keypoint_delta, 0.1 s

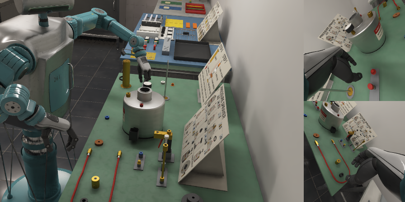R -257 631 814, 0 100 0, 94 0 34, 40, tips 15 19 124, 21 74 125, 4 74 125. L 2 732 1553, 2 100 -3, -57 3 82, 18, tips 15 -24 124, 15 -70 125, 7 -43 74. Base. Camera 868, 3 48 88, 100 -6 0

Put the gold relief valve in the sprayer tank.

R500500500504500502496500499t500500500i500500500m500500500 L496517522492500496514499504t500501500i500500500m500500499
